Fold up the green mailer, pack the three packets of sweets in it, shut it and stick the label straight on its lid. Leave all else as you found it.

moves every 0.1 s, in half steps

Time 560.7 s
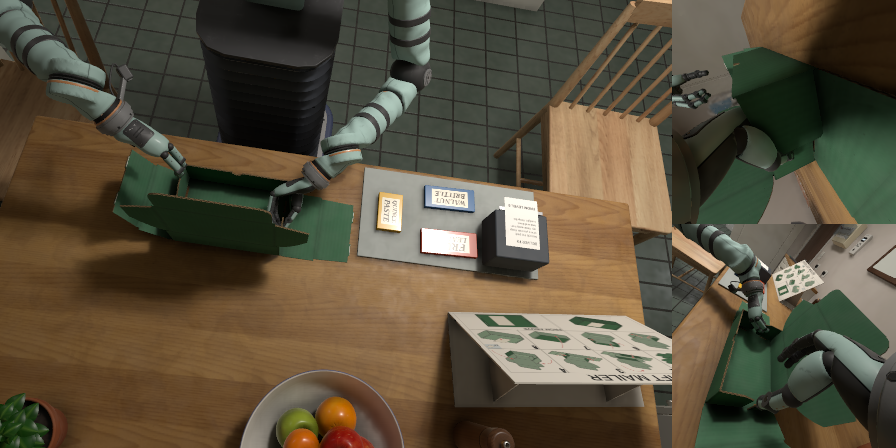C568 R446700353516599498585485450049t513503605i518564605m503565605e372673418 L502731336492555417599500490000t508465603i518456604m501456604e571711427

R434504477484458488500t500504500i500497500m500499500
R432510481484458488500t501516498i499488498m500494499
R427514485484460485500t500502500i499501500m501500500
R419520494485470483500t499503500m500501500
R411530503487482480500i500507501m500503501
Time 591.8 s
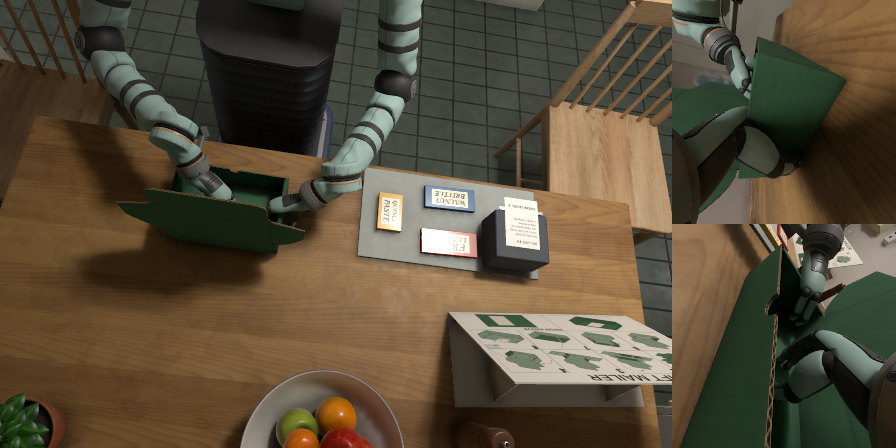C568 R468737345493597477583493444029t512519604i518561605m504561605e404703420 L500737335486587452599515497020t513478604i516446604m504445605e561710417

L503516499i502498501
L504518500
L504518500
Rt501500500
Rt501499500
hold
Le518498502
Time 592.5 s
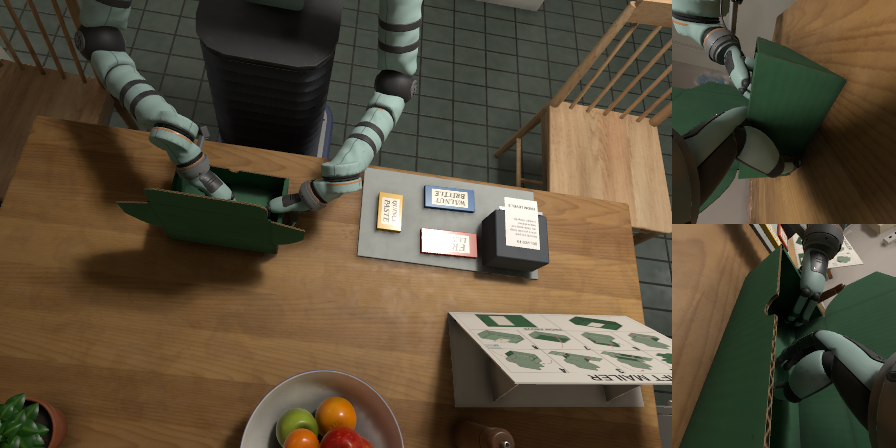C568 R468737345493597477583493444029t513519604i518561605m504561605e404703420 L499737335485587452599515497020t513478604i518445605m504445605e561710417

Le556478483
Le579458465
L503518499e578446455
Rt502499500 Le569438451
Le555432450
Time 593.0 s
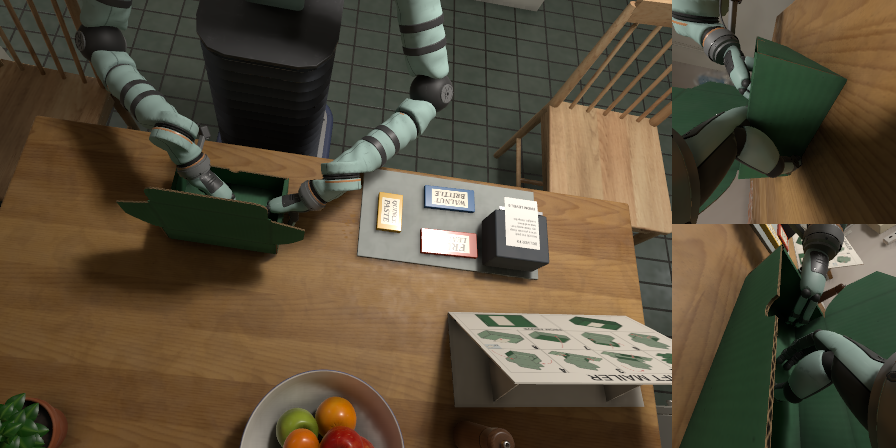C568 R468737345493597477583493444030t512518604i518561605m504561605e404703420 L499737335485586452599515497021t513478604i518445605m504445605e580697404

Le541430450
Le529430450
Le517432451
Lt500499500e506436457
L506518499e499446464
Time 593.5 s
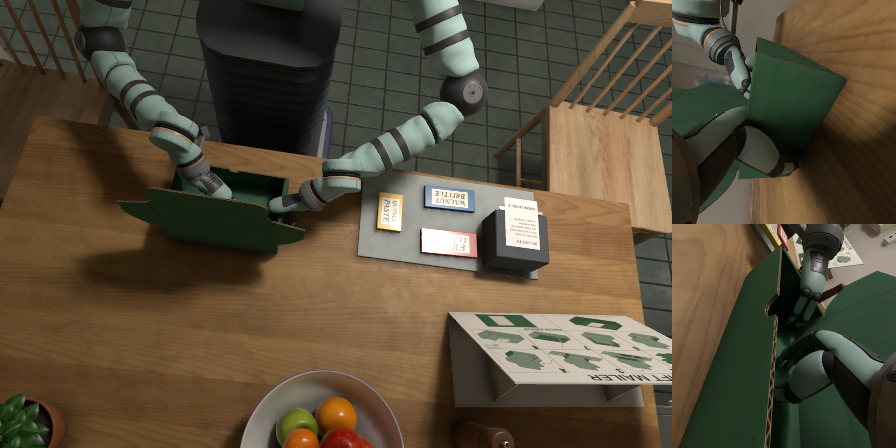C568 R468737344493597477583493444030t513518604i518561605m504561605e404703420 L499737335485586452599516497021t513478604i518445605m504445605e586676390

Le495458471
Lt500498500e492470479
R500504500 L506516499t500503501i500496500m500496500e493484489
R499512502503500499500 L506506499t500510501i500490500m500490500e498496499
R498518503504502498500 L504496498t500516500i500485500m500485500
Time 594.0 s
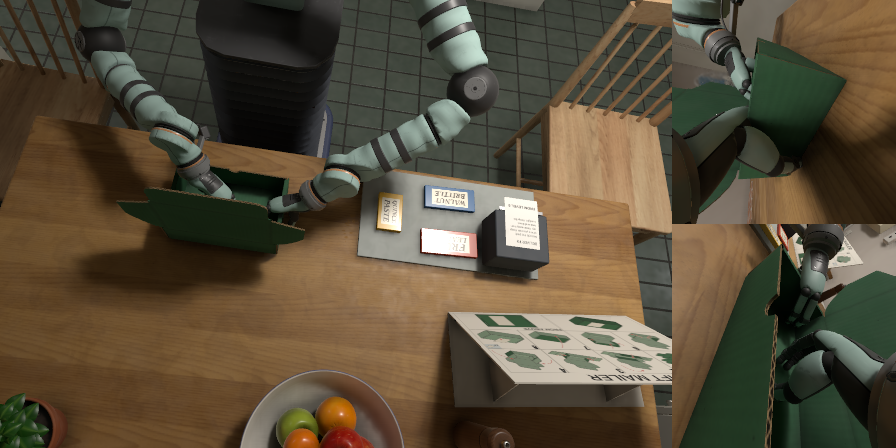C568 R468737345493597478583493444030t512518604i518561605m504561605e404703420 L500737335485587452599515497027t513481605i518441605m503441605e585664382

R498518503t503499501 L502492497t500518499i500483500m500483500
R499518502501500498500 L503486499498496506500t500516499i500485500m500485500
Rt505498502 L503474502512482522500t500510500
Rt506499502 L505464503523470535500t500505500m500495500
L507460504527466540500
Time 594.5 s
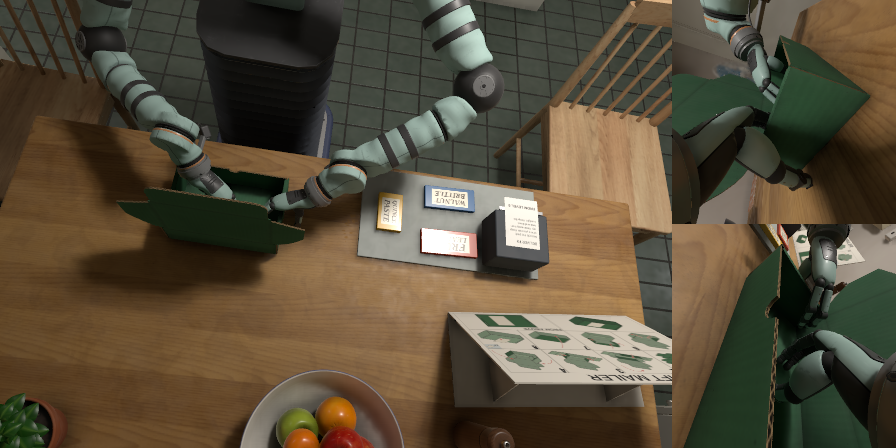C568 R469737345493598479582494443029t510519604i518561605m504561605e404703420 L500731336478587457595529510067t513501605i518421605m503421605e590668388

Rt507499501 L507462504527464543500
Rt507498501 L508464505529464544500
L511464505530464543500
Rt508498501 L511466505528464541500
L513466506527464543500
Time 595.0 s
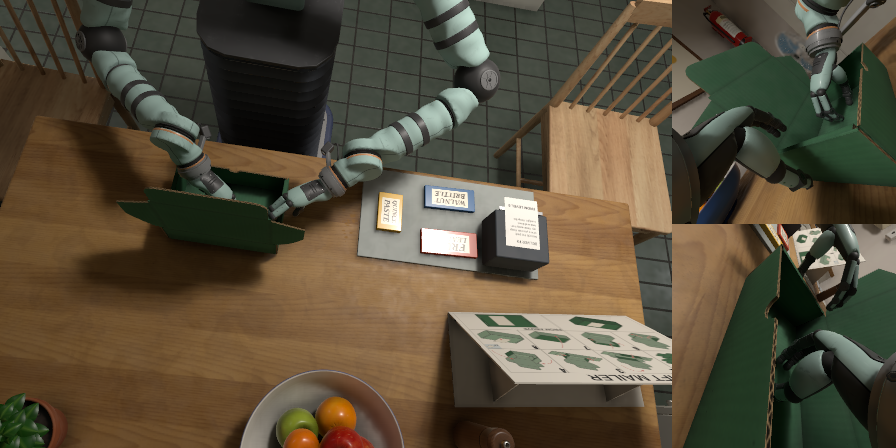C568 R469737345493598479582494443029t510519604i518561605m504561605e404703420 L503721338456585470568553551068t513501605i518421605m503420605e596684404

L519466507529464544500
Rt508498501 L524468508530464543500
L526470507530462543500
Rt509498501 L527472505528462541500
L526476504528464541500
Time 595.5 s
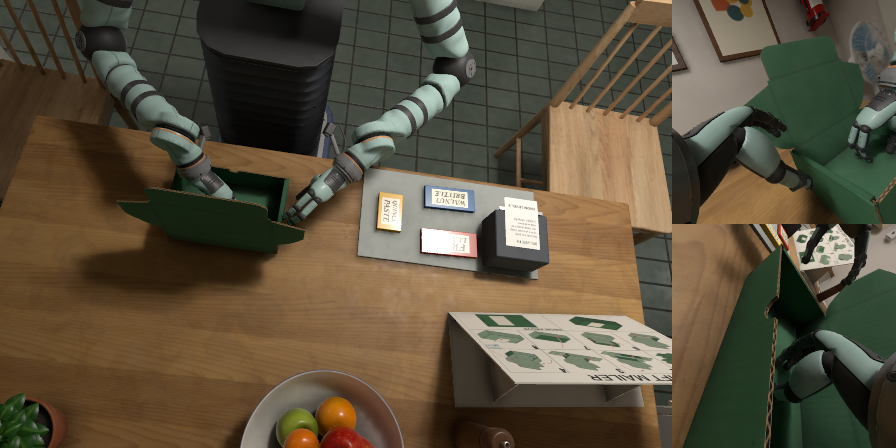C568 R469737345493598479582494443029t511519604i518561605m504561605e404703420 L509712340435570472522553582068t513501605i518421605m503420605e591701426

L523480501530464543500
L521484492530462543500
L520486484530462543500
Rt509498501 L518486476527462543500
Rt510497501 L518488468528464541500
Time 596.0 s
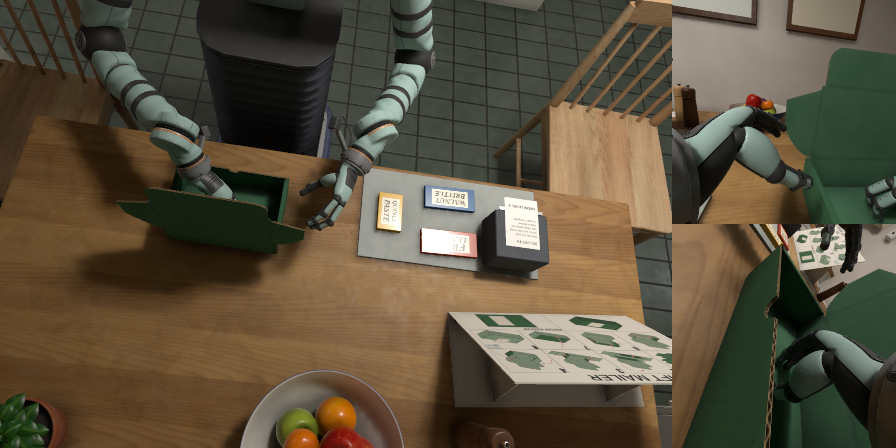C568 R468737345493597479582494443029t511519604i518561605m504561605e404703420 L515707337421550464474527593068t513501605i518421605m503420605e571714439

L515492462530464543500e429518493
L506494457528466539500e453508477
L481494459517480522500e473500464
L458496466e486496458
L450496482e488498471
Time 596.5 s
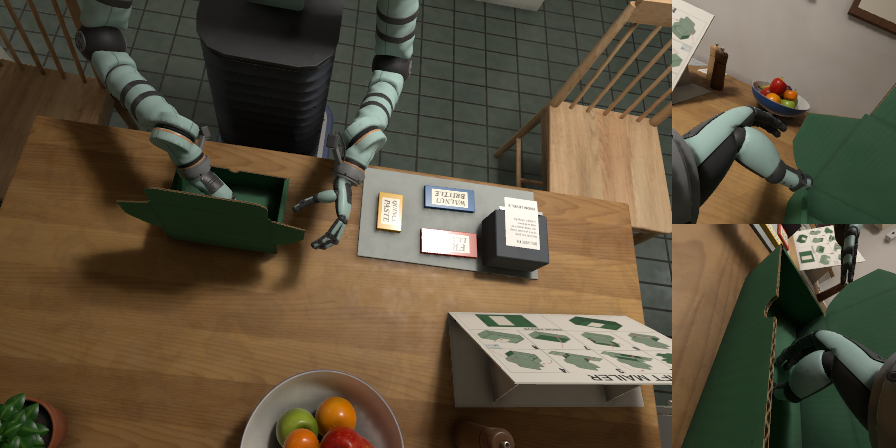C568 R468737345493597479582494443029t511519604i518561605m504561605e404703420 L513706327419537454451500587068t513501605i518421605m503420605e561715433

Rt510497500 L455496500e490500489
L475498517500498500500e503500507
L492498528500496500500e513502520
Rt510497501 L498498534500494500500e512504526
L496498536500494500500e504504531
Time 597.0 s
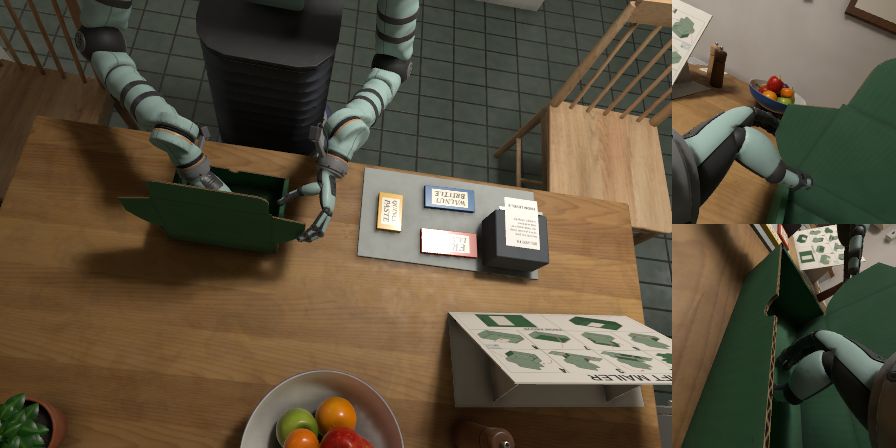C568 R468737345493598479582494444030t512518603i518561605m504561605e404703420 L507706332421537451448501585068t513501605i518420605m503420605e561716435

L489498536500492500500e496506533
L481498538500490500500e486506534
L472498537500490500500e477506533
L463498536500488500500m500502500e467506529
Rt510498502 L455498531500488500500i501502500e460506522
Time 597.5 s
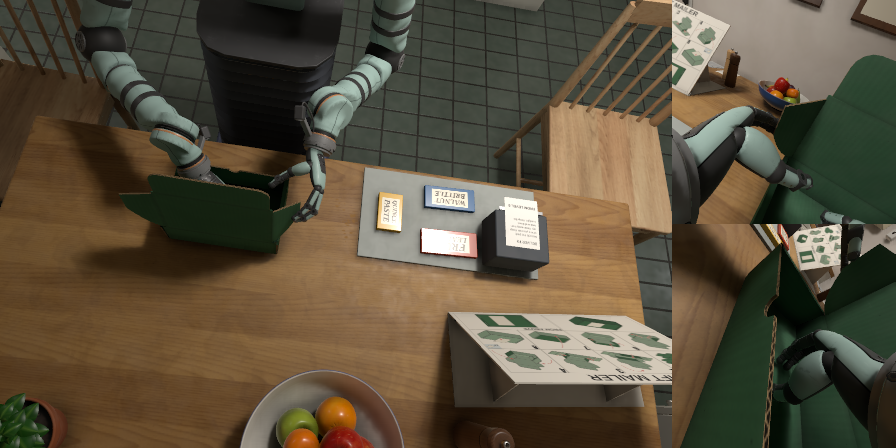C568 R468737345493597479582494444030t512518604i518561605m504561605e404703420 L502706341426537444440501580070t513501605i517419605m503418605e556717444

Rt511498502 L448498522500488500500i501503500m500503500e454504513
L444498510500488500500e452502501
Rt511498501 L441498500500488500500i500504501m500502501e453500489
L443500490500490500500m500500501e456498477
L446500480500490500500i500505501m500499500e460494466
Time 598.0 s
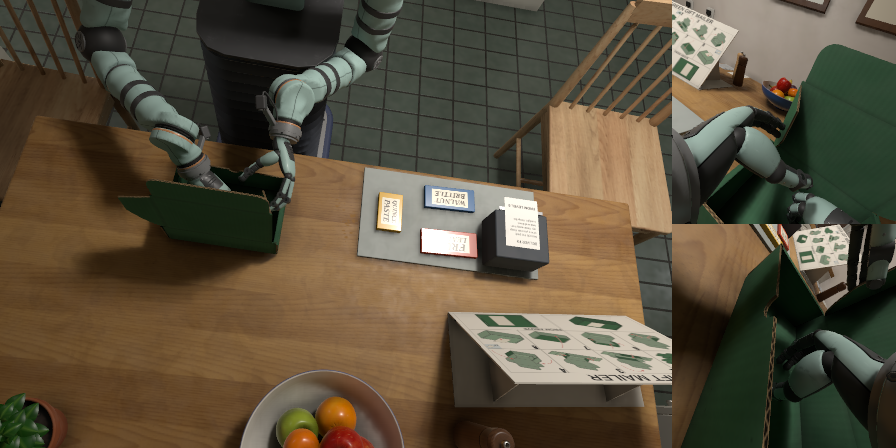C568 R468737345493597479582494444029t512519605i518561605m504561605e404703420 L488706343433536435430501572069t513501605i518418605m503421606e543717443

L454500471500490500500i500506501e467492455
L462498467500490500500e473492452
Rt511497501 L473498469500492500500e482492453
L484498473500494500500e492492460
L493498484e499494476
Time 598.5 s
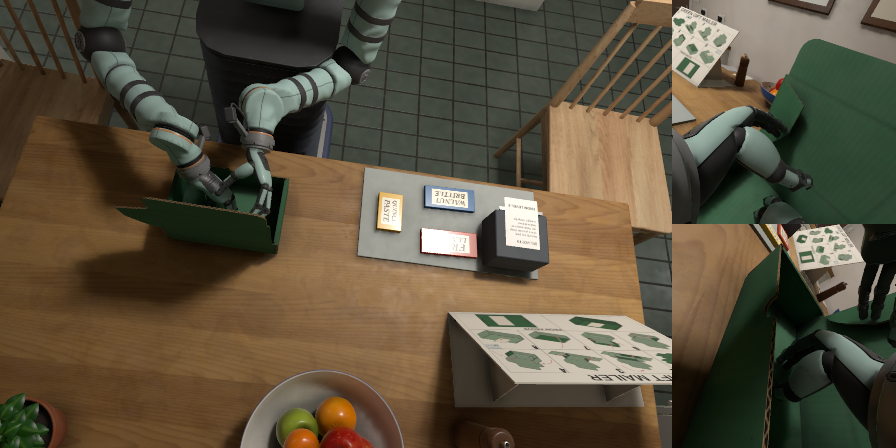C568 R468737345493597479582494444029t512519605i518561605m504561605e404703420 L479706335440536429424501565067t513501605i517423606m503420605e537715431

Rt510496500 Li501500500e501498491
hold
L500500500i501498500
Rt510496501 L500500504t500497500i500502500m500503500
L503498525t500495500i500503500m500505500e518502505
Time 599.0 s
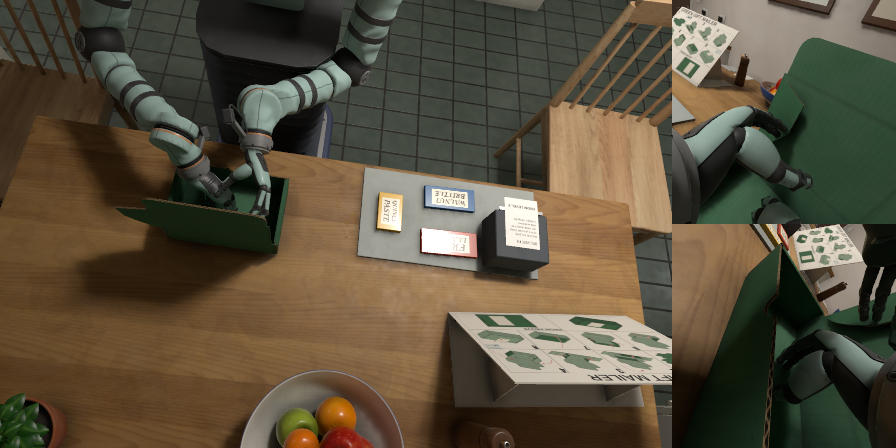C568 R468737345493597479582494444029t512519604i518561605m504561605e404703420 L479706336440536429424501565064t513500605i518424606m503422605e537715431

R498512506t510492501i500504500m500504500 L508498548m500505500e526506519
R496490514t510484501i500510500m500510500 L515500562t500495500i500504500m500505500e527510540
R492464521500500496500t510488501i500503500m500503500 L522498563502502497500t500493500i500506500m500507500e529510544
R488442523500500493500t502489500i500506500m500506500 L523494538509516482500t500488500i500511500m500512500e537504512
R485436524500500488500t494493500i500509500m500509500 L520492513516530467500t500489500i500511500m500512500e554494463
